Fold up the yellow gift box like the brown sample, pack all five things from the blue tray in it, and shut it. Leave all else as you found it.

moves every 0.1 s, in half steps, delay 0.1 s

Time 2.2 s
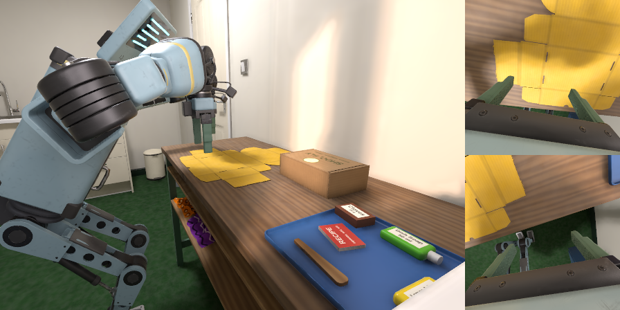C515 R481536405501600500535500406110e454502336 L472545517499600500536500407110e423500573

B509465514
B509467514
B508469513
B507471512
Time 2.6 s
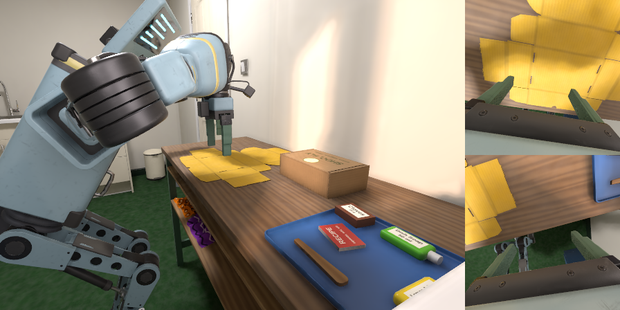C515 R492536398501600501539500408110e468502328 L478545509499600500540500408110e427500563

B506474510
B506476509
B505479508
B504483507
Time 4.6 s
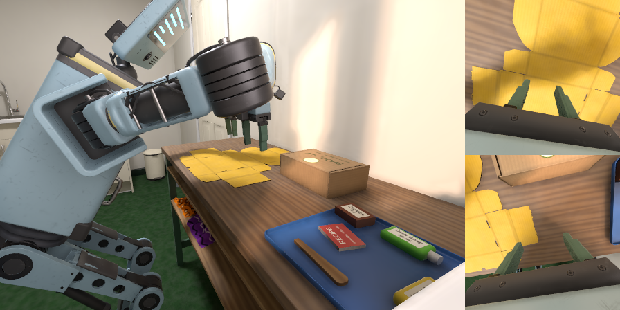C515 R517540429509599507544502410080e504494353 L499551521512599503544497410050e426505559

R539512620508500491500e528492604 L538516562502500490500
R539514620508500491500e522500606 L538516562501500489500
R542516618506500492500e515504604 L538516565503500487500
R547520614506500492500e510512603 L538516565504500489500
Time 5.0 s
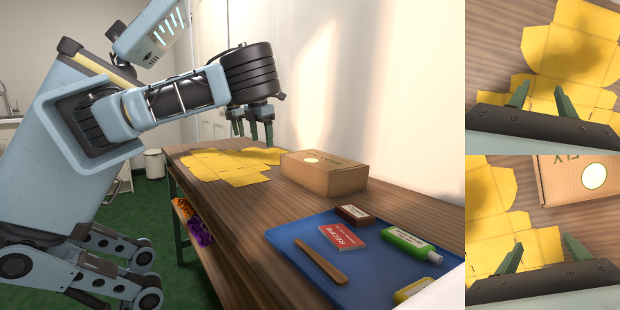C515 R526543455515598512544504410080e509493376 L507555535519598504544495410050e424508560

R563530601508502491500e505518594 L538514562504498489500
R577544587508502491500e500526582 L538518559504500489500
R586550577510500490500 L537522558503500487500
R587560568507500489500 L532536551502500490500
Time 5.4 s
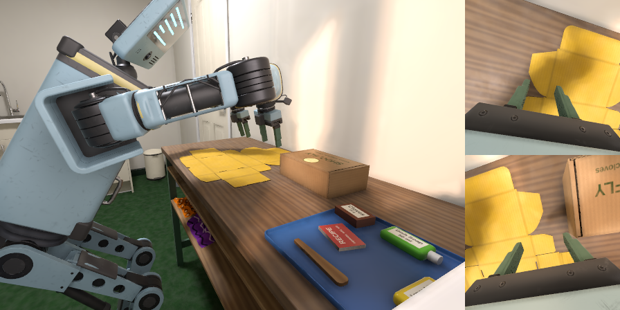C515 R540550476520597516543506410080e509499395 L515558548527596507543494410050e425511560

R568578551505500491500 L522550533502500493500e502520499
R539594532 L512564511
R518582516 L503558497
R505552509 L502544493
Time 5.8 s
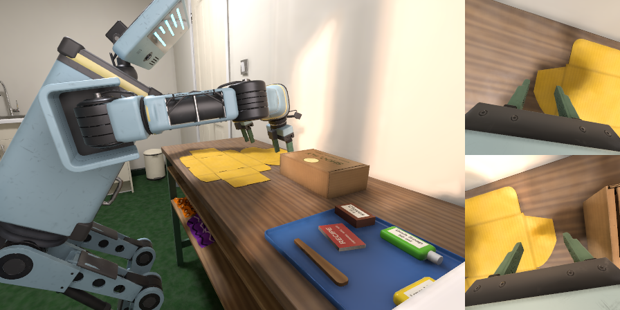C515 R552568485524595519544507410080e508511405 L519570554530595507543493410050e426517560

R500524503 L502524496
R500512500502500499500
hold
hold
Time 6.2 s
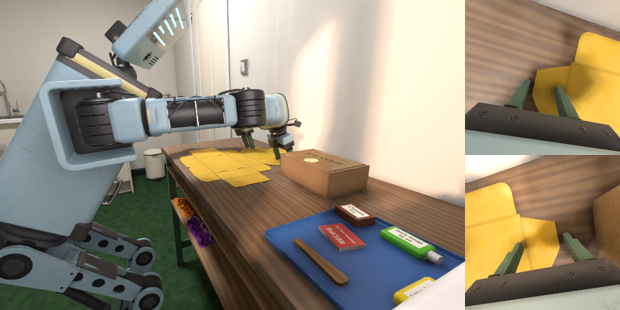C515 R552571486526595519544506410080e508512406 L519574553531595507543493410050e426518559

L500504500
L500506500
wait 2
R498508510e497496505 L505504488
R494504518 L509504477
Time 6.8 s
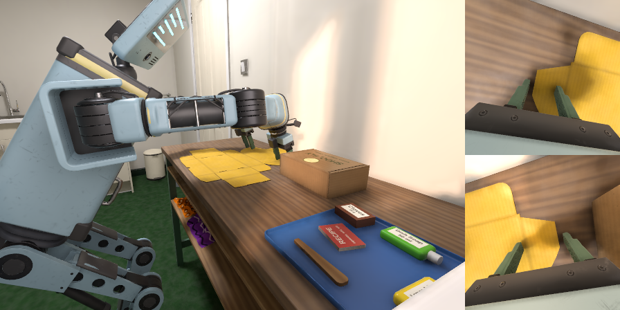C515 R552571486526595518543505410080e508511406 L519574553531595508543493410050e426518559

R495504519 L509502480
R496502511 L504500492
R499494508 L503492495
R498482510 L503482495
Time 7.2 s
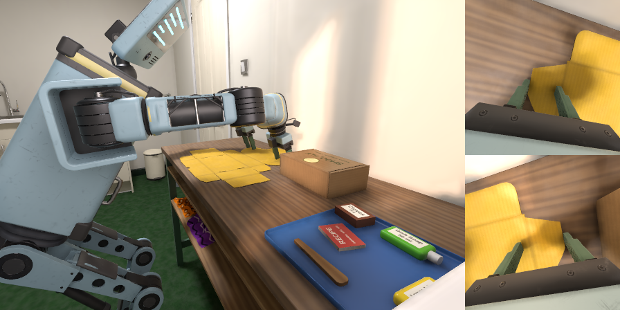C515 R552571488526595518543505410081e507511408 L520574550530595508543494410051e427518558

R495470509 L505470491
R490462513 L506464485
R487460521504498502500 L509460477
R488468523 L511468475495500497500
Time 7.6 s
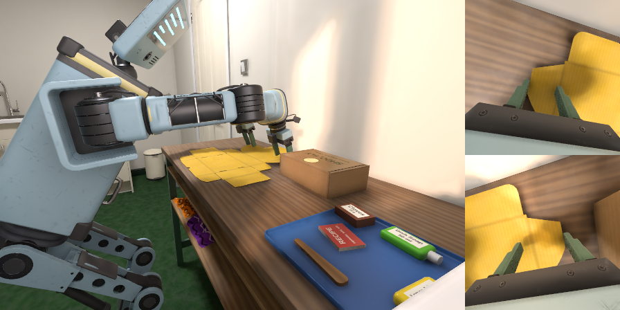C515 R552565489526595518543506410081e507508409 L521568549530595509544494410051e428515557

R502514493505500503500 L498512504482500491500
R515560467509500505500 L485558533474502488500
R510552481518500509500 L491554520480502491500e468534524
R498508507522500511500 L505516493
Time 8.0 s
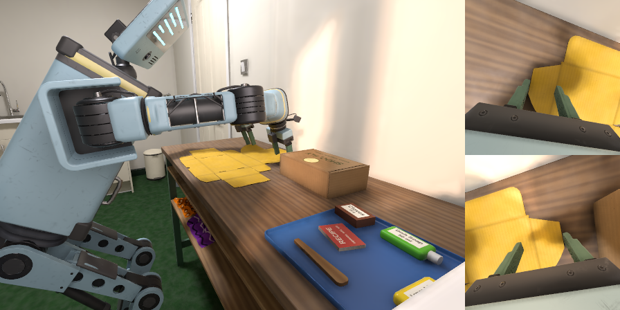C515 R553571486523595523543511410080e509512403 L519573552535594497543481412050e423520562

R491486515515498509500e502498490 L509490480
R496476511 L507476489
R495462512 L504462492
R490458516 L506460485
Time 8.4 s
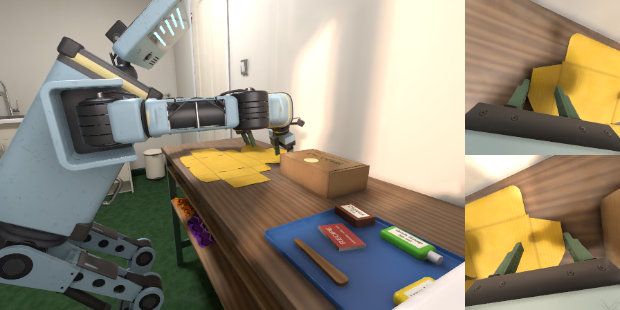C515 R552567489519593531543520412080e509511402 L521570550536593496543479412050e424518561

R488458526 L513458471
R484462537503500500484 L519462461
R479470543504500502500 L525468451496500498500
R479480543505500503476 L527476444493500495500
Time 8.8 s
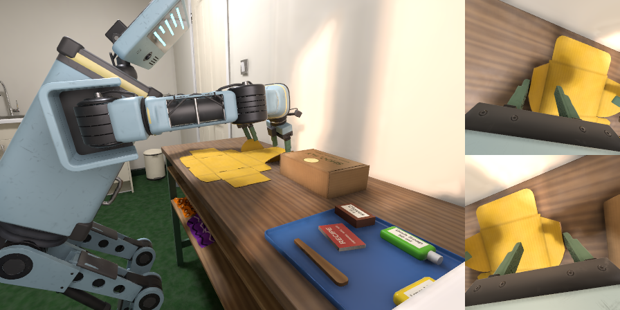C515 R549558495519593532543521412067e507508408 L524562543536593495543479412050e428515558

R479490543508500504500 L528488443492500496500e521494478
R481502539511500504500 L526500447492500496500e519498479
R481516534509500505500 L523514455491500495500
R483530530509500505500 L516528466491500495500
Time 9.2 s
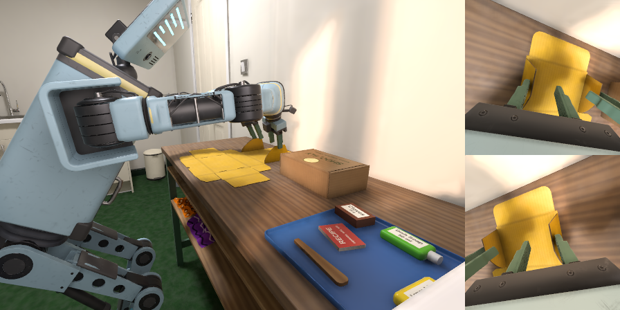C515 R545557503516591537542528414050e506509413 L529560532539591490542473413050e433515553

R489538522508500504500 L510538481492500496500
R496540511508500504500e502520496 L504542492492500496500
R501538502507500502500 L500540500493500498500
R502534496505500503500 L499534506495500497500
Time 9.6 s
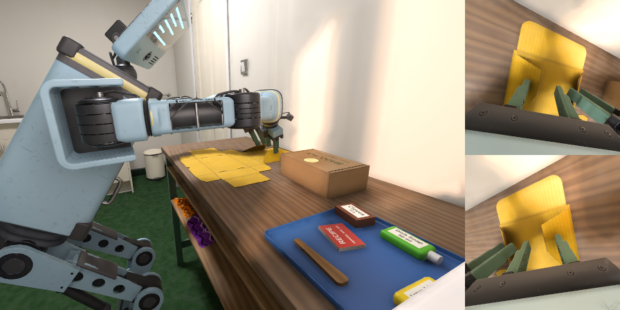C515 R543564507514589543541534415050e506514413 L531567528542589485541466415050e433521553

R502522496 L499522506
R503506495498500501500 L498508507501500502500
R509482485488500495500 L494482515511500507500
R516464472478500489500 L488462526520500512500
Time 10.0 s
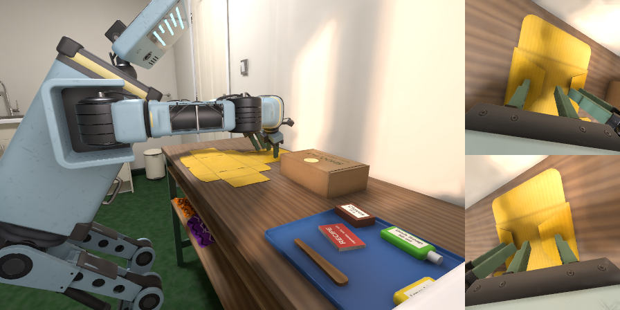C515 R543567506513589543541535416049e506514412 L531570529542589484541466415050e432521553

R523466458474500485500 L479466543526500512500
R522484445474500488500 L468484549524500514500e494466508
R489498439476500499500 L445498527515500519500
R452500438481498508500e513478456 L423500498505502519500
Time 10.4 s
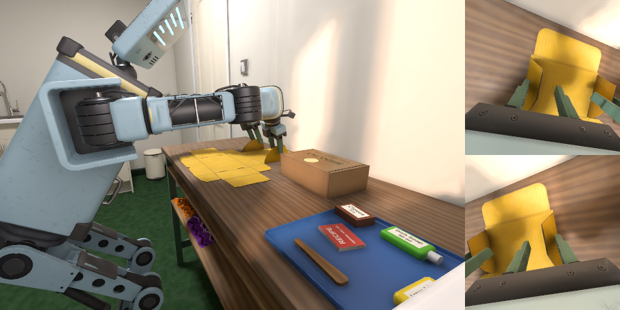C515 R546562496521594526543515411050e507508410 L525564537533594500543485411050e431514555

R437504436485498513500e514480445 L411506490500502518500
R440508430488498510500 L408508495500502516500
R451514424493500504500 L410516507504500507500
R462520420499500496500 L414522519506500498500e424504549
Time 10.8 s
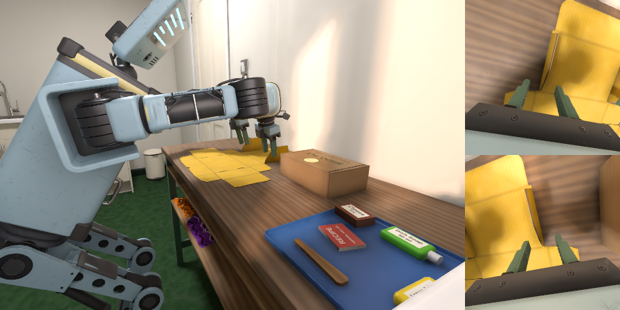C515 R534563482514598516544509411050e510505396 L506566536522598501543491410050e420514564

R468524417502500490500 L415526526505500493500e416504549
R472526422504502492500 L421528526505500493500
R480534454502502496500 L453534512
R493536488 L487536500
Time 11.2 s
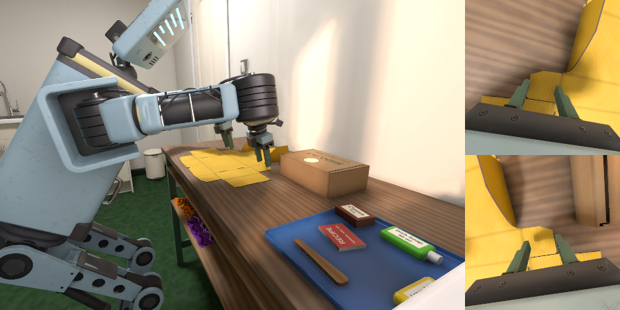C515 R527568466521596518543507410050e511506380 L489571541526596505543493410050e405516572

R497528503 L502526499
R500510503
L503510500
hold
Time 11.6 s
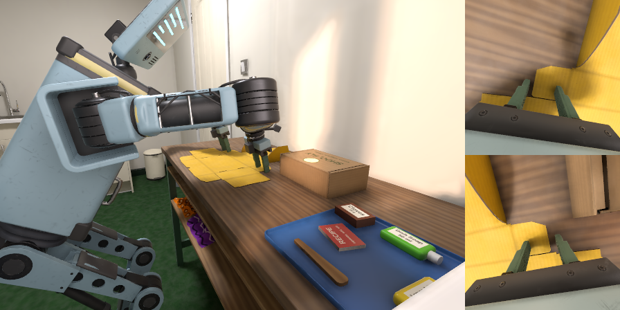C515 R527572465521596517543506410050e511507381 L488574541526596506543494410050e405517572

R498508504 L504508499
R496506514 L509506492
R493504524e499494521 L514504483
R495504522e500498518 L514502483
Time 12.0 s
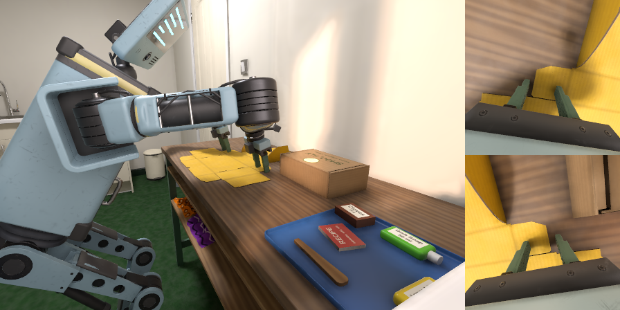C515 R526572466521596516543506410051e511506383 L489574540525597506544494410051e407517571

R499500514e499500506 L509500492
R501492507 L506492495
R499482508 L506480495
R496470511 L505470491
